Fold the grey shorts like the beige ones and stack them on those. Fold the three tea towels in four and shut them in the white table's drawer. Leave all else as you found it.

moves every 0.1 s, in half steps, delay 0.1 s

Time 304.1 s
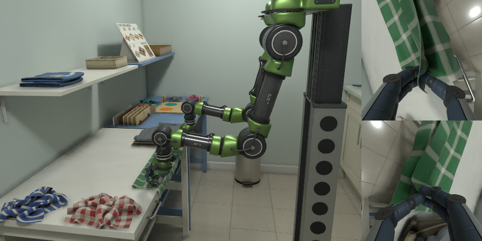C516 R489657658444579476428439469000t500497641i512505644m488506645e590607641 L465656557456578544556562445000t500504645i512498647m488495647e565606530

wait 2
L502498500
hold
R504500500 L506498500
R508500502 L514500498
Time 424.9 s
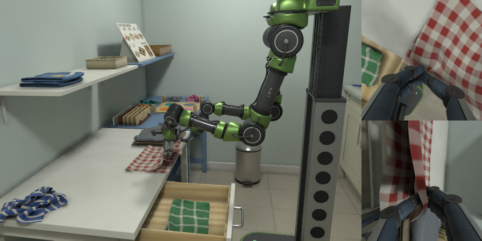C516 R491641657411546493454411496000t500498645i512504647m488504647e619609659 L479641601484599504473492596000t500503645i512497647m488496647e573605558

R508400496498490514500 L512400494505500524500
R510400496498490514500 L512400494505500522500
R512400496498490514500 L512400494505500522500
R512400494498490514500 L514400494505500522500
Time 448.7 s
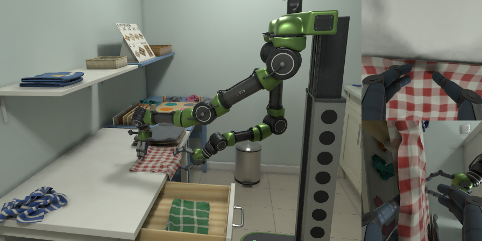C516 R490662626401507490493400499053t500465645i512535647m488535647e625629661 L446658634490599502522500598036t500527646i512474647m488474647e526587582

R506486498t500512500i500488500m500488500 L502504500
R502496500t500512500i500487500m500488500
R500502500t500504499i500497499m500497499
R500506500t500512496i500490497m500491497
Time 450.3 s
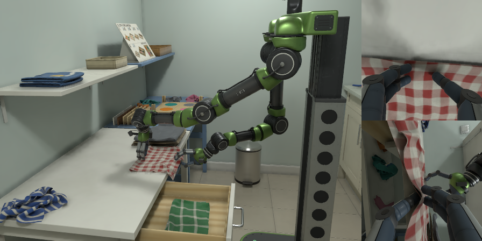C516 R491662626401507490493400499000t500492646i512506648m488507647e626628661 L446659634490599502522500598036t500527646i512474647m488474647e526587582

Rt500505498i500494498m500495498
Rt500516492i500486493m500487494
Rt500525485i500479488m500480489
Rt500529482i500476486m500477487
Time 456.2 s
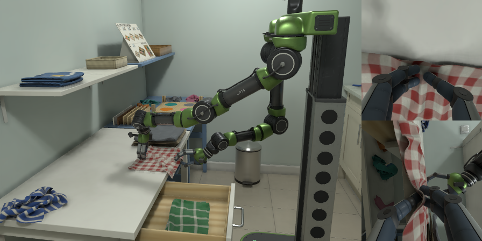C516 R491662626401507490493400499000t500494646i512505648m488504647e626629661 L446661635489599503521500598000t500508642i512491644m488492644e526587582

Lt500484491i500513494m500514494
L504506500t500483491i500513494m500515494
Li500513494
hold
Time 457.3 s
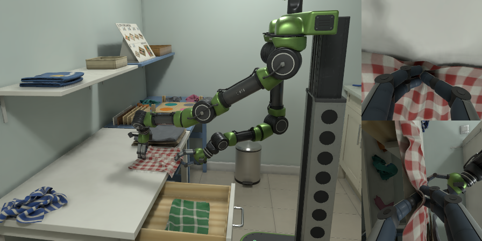C516 R491662626401507490493400499000t500494646i512505648m488504647e626629661 L446661635489599503521500598000t500506641i512493644m488494644e526587582

R502456500502496496500 L506460502i500514494
R502442500502494494500 L506440504500500502500
R504432498502494496500 L508430504m500513494
R504430498500494496500 L510428502500500502500t500484491
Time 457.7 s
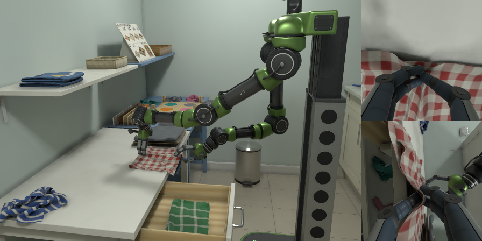C516 R491654626401509487491400498000t500494646i512505648m488504647e626628662 L447653635489599503521500598000t500506641i512493644m488495644e528590582

R506430498500494496500 L510426500502500502500
R506428498500492498500 L510428498504500502500
R508428498500490498500 L512428496506500502500
R510428498500490500500 L510426496506500502500
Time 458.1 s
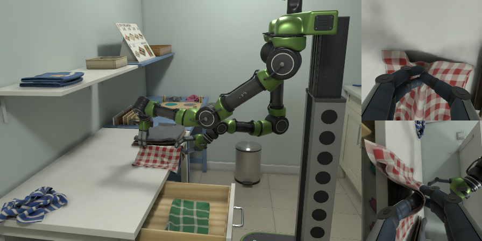C516 R492642626402511483489401498000t500494646i512505648m488504647e627628661 L448640635487599505521498598000t500506641i512493644m488495644e530593581

R510428498500492500500t500527483 L510426496506500502500
R512430498500492500500 L512428496506500502500
R520432497498492498500 L522432495
R530436495496490496500 L532436495504500502500
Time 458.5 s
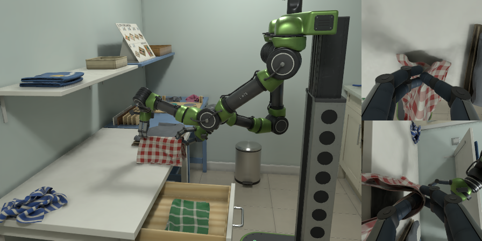C516 R494630625403512478488401498000t500494646i512505647m488504647e626628661 L450628635486599508521495598000t500506641i512493644m488495644e531595580

R540438495494490494500 L540440495504500502500
R544440495492492494500 L544440495504500502500
R544440497492492494500 L544442495504500500500
R544444497492492494500 L546444495504500500500
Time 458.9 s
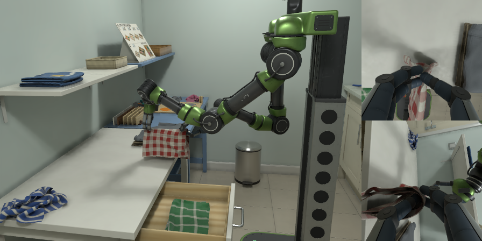C516 R501620625405515472485401501000t500494646i512505647m488504647e628628661 L456618634485598511521493598000t500506641i512493644m488495644e534598579

R552462496492494492500 L554462494
R562480494492496488500 L564482494
R570494494492498488500 L570494494
R572498492492498488500 L574500494
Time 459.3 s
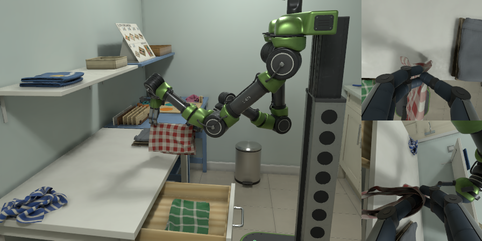C516 R510615624407519469479402505000t500494646i512505647m488504647e632628663 L466614633485598512521492597000t500506641i512493644m488495644e539603578

R574500492492498488500 L574500494
R570500494492498486500 L570502492i500514494
R560500494494500488500 L560502494
R546500495496500490500 L548502495
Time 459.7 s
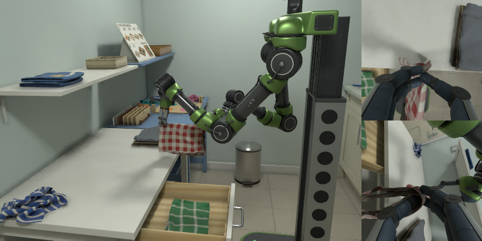C516 R522615623409524467471405510000t500494646i512505647m488504647e640626666 L478614632485598512521492597000t500506641i512493644m488495644e547609577

R530500497 L530500497t500483491m500513494
hold
R506500498
hold
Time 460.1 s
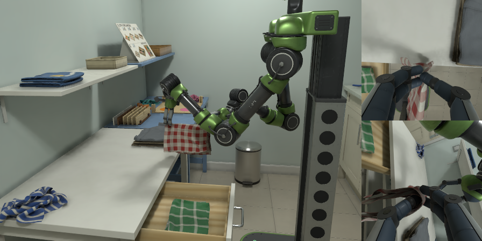C516 R525616623409526467469405510000t500494646i512505647m488504647e643626667 L481614632485598512521492597000t500506642i512493644m488495644e549611576

Li500515493m500514493
hold
hold
hold
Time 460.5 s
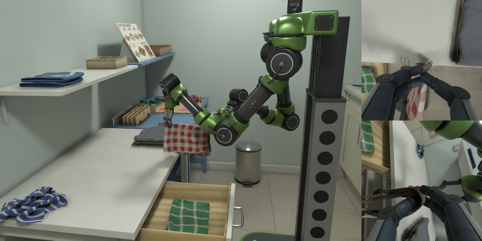C516 R525616623409526467469405510000t500494646i512505647m488504647e642626667 L481614632485598512521492597000t500506642i512493644m488495644e549611576

R502500498
hold
hold
hold
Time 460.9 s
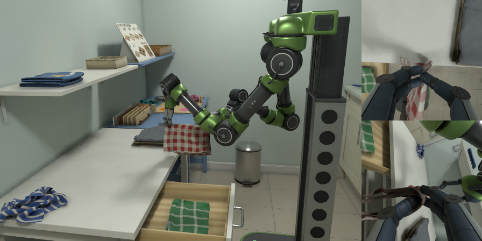C516 R525616623409526467469405510000t500494646i512505647m488504647e642626667 L481614632485598512521492597000t500506642i512493644m488495644e549611576

hold
hold
hold
hold
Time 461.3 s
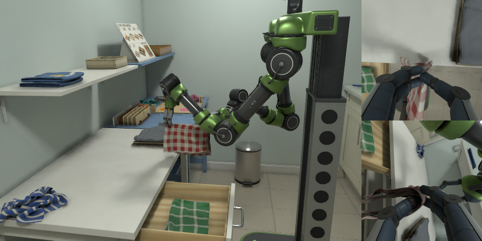C516 R525616623409526467469405510000t500494646i512505647m488504647e642626667 L481614632485598512521492597000t500506642i512493644m488495644e549611576

hold
B500501500
B500505500
R502500498 B499512500
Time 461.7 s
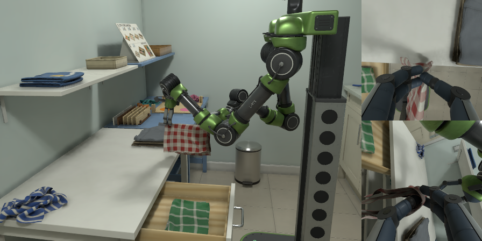C516 R525616622409526467469405511000t500494646i512505647m488504647e642626666 L481614632485598511521492597000t500506642i512493644m488495644e548611576

B499521500
R502500492500500500500 B499530500
B498537500
L500500494502500500500 B498544500
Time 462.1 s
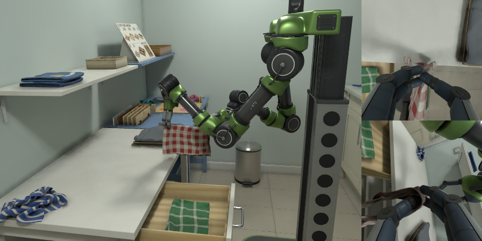C516 R523616610409526467469405511000t500494646i512505647m488504647e640626655 L479614620485598511521492597000t500506642i512493644m488495644e547611564

R502498498 B498550500
L502498498 B497555500
B497560500
B497565500
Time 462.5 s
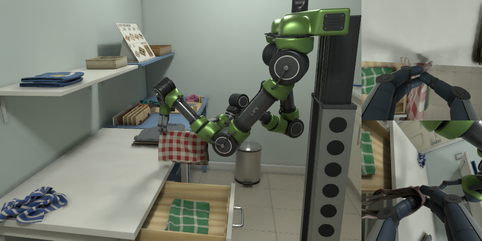C516 R520616587409526467469406511000t500494646i512505647m488504647e637626632 L476614597485598512521491597000t500506642i512493644m488495644e543611541

L502498496 B497568500
B496570500
B496571500
B497571500
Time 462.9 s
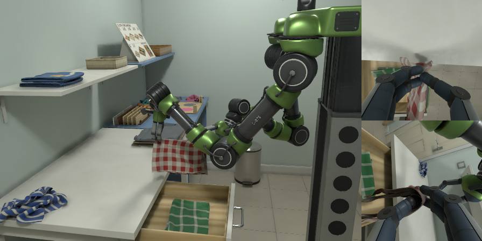C516 R515616557409526467469406511000t500494646i512505647m488504647e632626602 L471614567485598512521491597000t500506642i512493644m488495644e538611511

B497570500
B497568500
B497566500
B497562500
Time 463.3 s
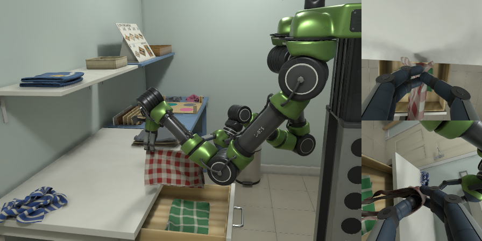C516 R510616528409526467469405511000t500494646i512505647m488504647e628626573 L466614537485598512521491597000t500506642i512493644m488495644e534611482

B497558500
B497552500
B498546500
B498539500
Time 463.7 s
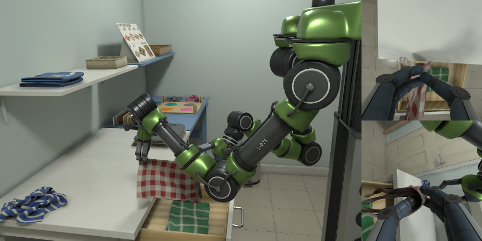C516 R507616505409526467469405511000t500494646i512505647m488504647e624626550 L463614514485598512521491597000t500506642i512493644m488495644e530611459

B498532500
B499524500
B499516500
B500508500
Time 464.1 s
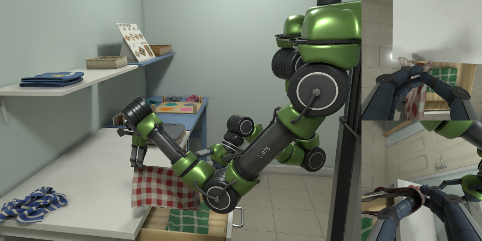C516 R505616494409526467469405511000t500494646i512505647m488504647e622626539 L461614503485598512521491597000t500506642i512493644m488495644e528611448

hold
hold
hold
hold
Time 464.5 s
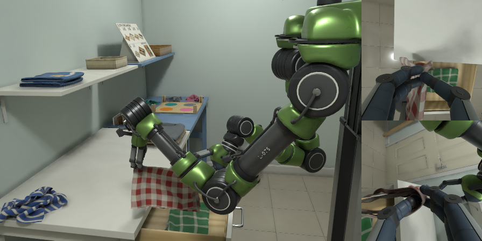C516 R505616494409526467469406511000t500494646i512505647m488504647e622626538 L461614504485598512521491597000t500506642i512493644m488495644e528611447

hold
hold
hold
hold
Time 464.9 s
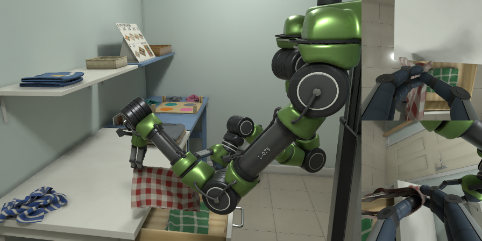C516 R505616494409526467469405511000t500494646i512505647m488504647e622626538 L461614503485598512521491597000t500506642i512493644m488495644e528611447

hold
hold
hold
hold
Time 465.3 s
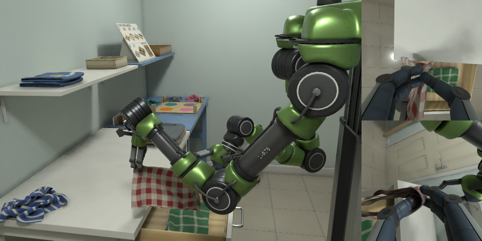C516 R505616494409526467469405511000t500494646i512505647m488504647e622626538 L461614503485598512521491597000t500506642i512493644m488495644e528611447

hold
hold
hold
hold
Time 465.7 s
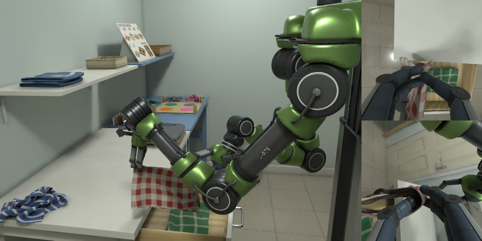C516 R505616494409526467469405511000t500494646i512505647m488504647e622626538 L461614503485598512521491597000t500506642i512493644m488495644e528611447

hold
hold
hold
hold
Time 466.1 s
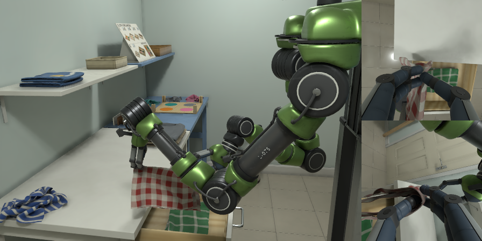C516 R505616494409526467469405511000t500494646i512505647m488504647e622626538 L461614503485598512521491597000t500506642i512493644m488495644e528611447

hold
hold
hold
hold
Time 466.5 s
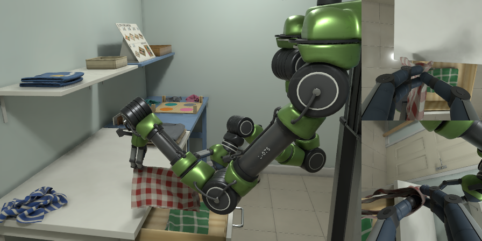C516 R505616494409526467469405511000t500494646i512505647m488504647e622626538 L461614503485598512521491597000t500506642i512493644m488495644e528611447

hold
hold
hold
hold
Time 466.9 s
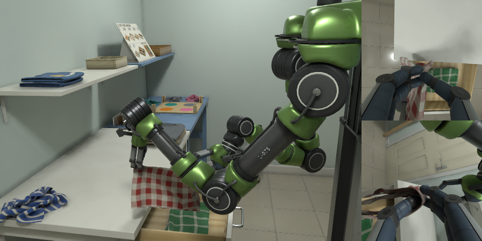C516 R505616494409526467469405511000t500494646i512505647m488504647e622626538 L461614503485598512521491597000t500506642i512493644m488495644e528611447

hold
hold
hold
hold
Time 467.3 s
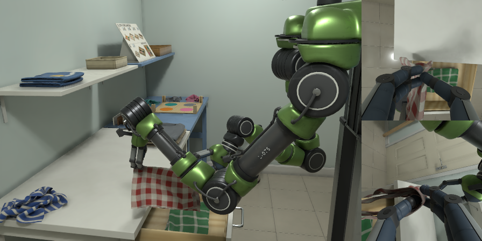C516 R505616494409526467469405511000t500494646i512505647m488504647e622626538 L461614503485598512521491597000t500506642i512493644m488495644e528611447

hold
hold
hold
R508504500498500498500 L508504500498500500500
R514512500494498494500 L514510500496500500500
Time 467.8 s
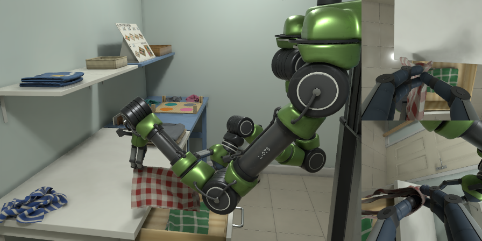C516 R505616494409526467469406511000t500494646i512505647m488504647e622626538 L461614503485598512521491597000t500506642i512493644m488495644e528611447

R524522499490498490500 L524520501492502500500
R530530499486498488500 L530528501488502502500
R534536501484498486500 L534534501486502502500
R532538501484498486500 L532538503484500502500
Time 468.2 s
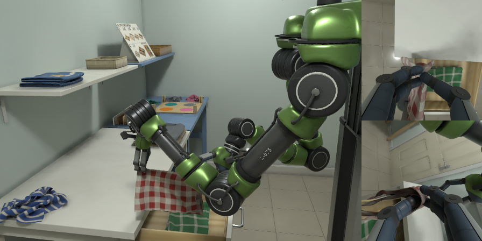C516 R509621494411529464463409517000t500494646i512505647m488504647e628624539 L465619503485599506522497598000t500506642i512493644m488495644e532613448

R526542501482502489500 L526542503482500503500
R520546499480504491500 L520546503480500503500
R516550502478506491500 L516548504480500505500
R514548502478508491500 L514548504480500505500
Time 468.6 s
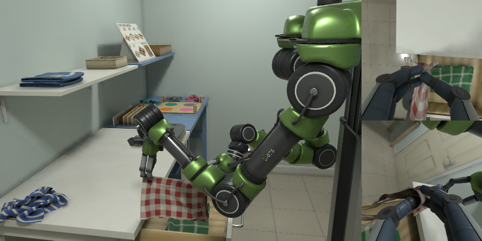C516 R513629494413531462458414528000t500494646i512505647m488504647e634622539 L469627504483598495522508597000t500506642i512493644m488495644e536615449

R516548502478508491500m500479488 L514550504480500507500
R516548502478508491500 L514550504478500505500
R514550502478510489500 L514550504478500507500
R510548504476514487500 L512548506480500507500
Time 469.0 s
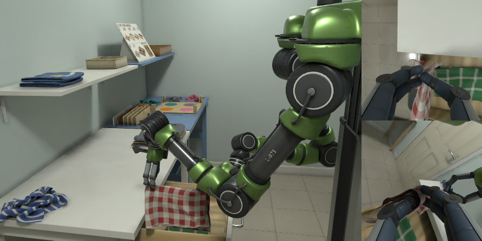C516 R515637495413531463454421541000t500494646i512505647m488504647e640620538 L471635504480597483521521595000t500506642i512493644m488495644e540616451

R508548506474518485500 L510548508480502507500
R506546506474520485500 L506548510482502507500
R506540506478518487500 L506542508484502506500
R506530504482514489500 L504532506488500506500
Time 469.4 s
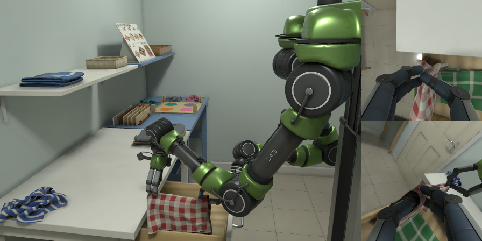C516 R516645496412533467453433557000t500494645i512505648m488504647e642618537 L472643506477593473521532592000t500506642i512493644m488495644e542617452

L504518504492500504500
R504508500
R502502500
hold
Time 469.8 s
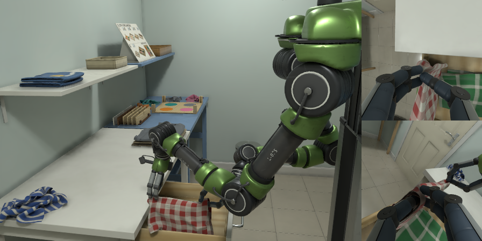C516 R516648496411534469453437562000t500494645i512505648m488504647e643618537 L472646506475592469520536591000t500506642i512493644m488495644e543617453

L502498498
hold
hold
hold
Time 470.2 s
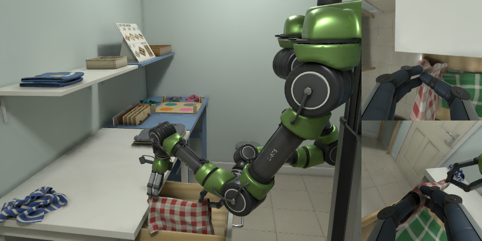C516 R516648497412534469453437562000t500494645i512505648m488504647e643618537 L472646506475592469520536591000t500506642i512493644m488495644e543617453

hold
hold
hold
hold
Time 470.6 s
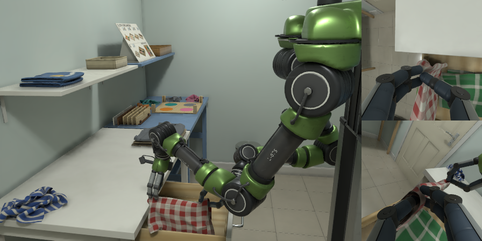C516 R516647497412534469453437562000t500494645i512505648m488504647e643618537 L472646506475592469520536591000t500506642i512493644m488495644e543617453

hold
R504502506496506496500 L504502506498500500500
R506506514492510492500 L504508516496500502500
R509512526488518486500 L509514530494502504500
R509516534485522482500 L511518538492502504500
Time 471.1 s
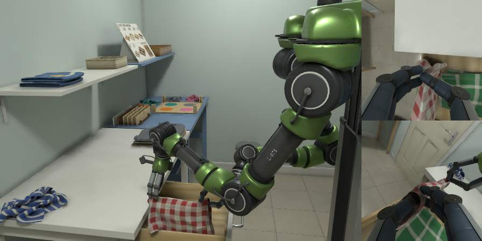C516 R517648498411536471454440565000t500494645i512505648m488504647e644618536 L472647508475591468520537591000t500506642i512493644m488495644e543616454

R511518540483526480500 L513520544492502506500
R511520544483528478500 L513522546492502506500
R511522544483528478500 L511524546494502506500
R511522542483530478500 L511526544494502506500
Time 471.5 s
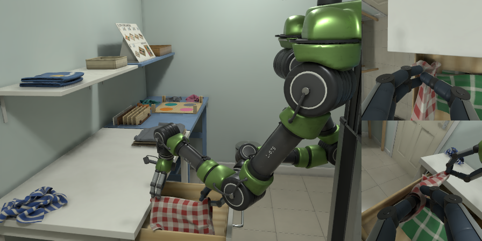C516 R518652505412544480458452577000t500494645i512505648m488503647e646617531 L474650515471589464520542588000t500506642i512493644m488495644e544615459

R511524540483530480500 L511526544496502506500
R511524540485530480500 L511526542496502506500
R511526540485530480500 L513528544498502506500
R511526540487532480500 L511528542498502506500
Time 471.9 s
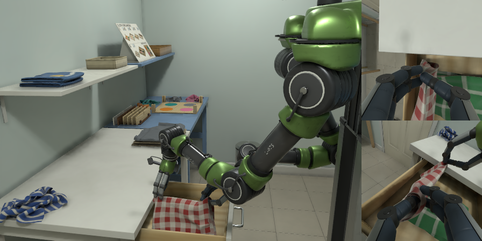C516 R520656513416553491468464587000t500494645i512505648m488503646e647616527 L476655523468587461519546587000t500506642i512493644m488495644e544613464

R511526540487532478500 L511528544498502506500
R511526540487532478500 L511528542496502506500
R511526540485532482500 L511528542498504504500
R511528540488532484500m500480489 L511528540500504504500
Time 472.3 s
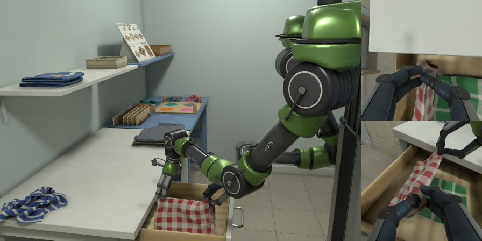C516 R521661520422563501481474595000t500494645i512505648m488503646e647616524 L477660530465585460519548586000t500506642i512493644m488495644e544610468

R511528538488534486500 L511530538502504504500
R509528538488534486500 L511530540502502506500
R511530538488534486500 L511532540502502506500
R509530538490532486500 L511532540
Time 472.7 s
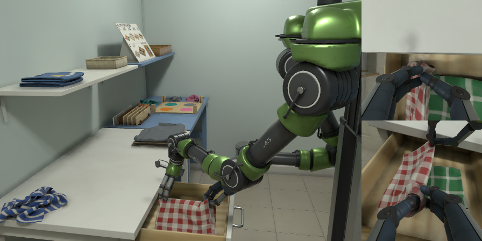C516 R523666527429569511498483599000t500494645i512505648m488503646e646616521 L479666537462584461519549585000t500506642i512493644m488495644e544607473

R509530536490532486500 L511532538502504504500
R509530536490532488500 L511532538
R509532536492530490500 L511532538502502504500
R509532536494526492500 L511532536502502504500
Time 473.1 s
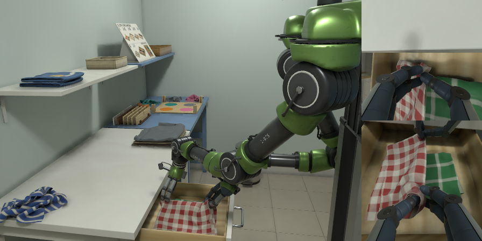C516 R524672534437575518515489598000t500494645i512505648m488503646e645616518 L481671544460583462519549585000t500506642i512493644m488495644e544603478

R509528530496522494500 L507528530
R509522522496518494500 L507522524
R504512512 L504512514
hold
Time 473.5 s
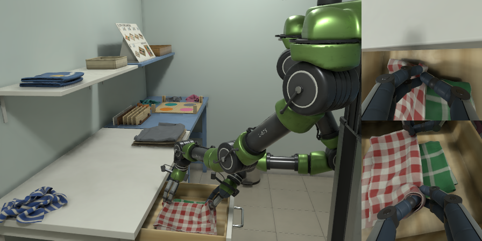C516 R526677539443578524527491596000t500494645i512505648m488502646e643617517 L482676550459583462519548585000t500506642i512493644m488495644e543597484

R502500500
hold
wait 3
L498498498
hold
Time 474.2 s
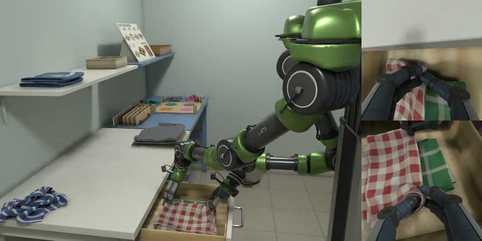C516 R526677540443579524528491595000t500494645i512505648m488502646e643617517 L482677550459583463519548585000t500506642i512493644m488495644e543597484

hold
hold
R502490492502494502500 L500490490
R500482484502488504500 L497482480
R497470472504480508500 L493470466
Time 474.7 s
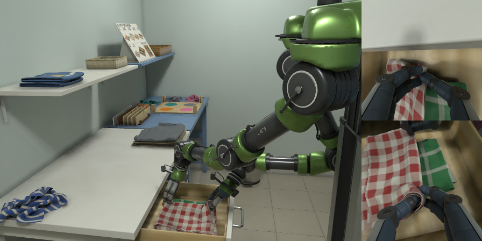C516 R526676539442578524527491596000t500494645i512505648m488502646e644617517 L482676550459583463519548585000t500506642i512493644m488495644e543599482

R495462464506474510500 L491460454498498498500
R495456460510468512500 L490454446
R495456458512466512500 L490454444500498496500
R493458458512464514500 L490458444500498496500
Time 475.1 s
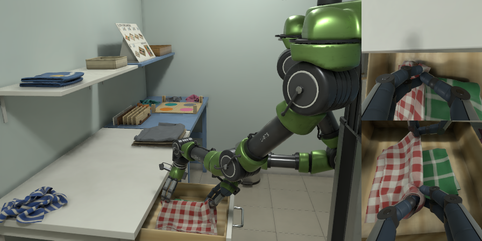C516 R524670534435574517512488598000t500494645i512505648m488503646e646616518 L480670542460583462519548585000t500506642i512493644m488495644e545606474

R493460458512464514500 L488458444500498496500
R493462458514464516500 L488458442500496496500
R493462458514464516500 L488458444500496496500
R493462460514466516500 L488460444500496496500
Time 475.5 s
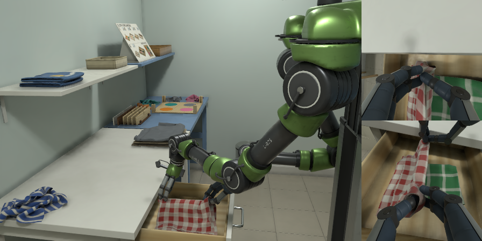C516 R523664527426567508493480598000t500494645i512505647m488503646e647616521 L478663533462584462519547586000t500506642i512493644m488495644e545611468

R493462460515466518500 L488462446500498494500
R493466462517466518500 L488464446502498494500
R493470464517466520500 L488466448502498494500
R493470466517466520500 L489468450502498496500
